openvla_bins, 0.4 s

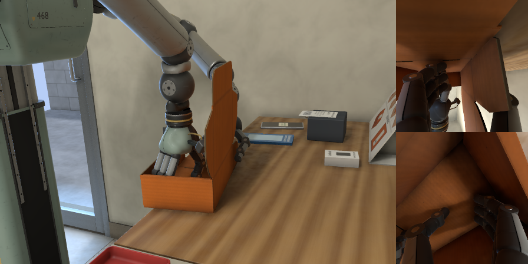R -35 124 859, 4 96 27, -77 20 -61, 47, tips 0 -34 144, 23 30 146, 0 31 146, -23 31 146. L 69 67 965, -7 76 -65, 96 -11 -24, 53, tips 0 35 144, 23 -38 147, 0 -36 147, -23 -36 147. Base. Camera 1135, -5 -96 -28

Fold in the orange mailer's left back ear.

128 128 128 128 128 128 65 128 125 128 128 129 128 128 130 128 128 129 128 129 113 136 139 107 126 114 128 128 128 128 129 128 128 127 128 128 127 128 128 128 128
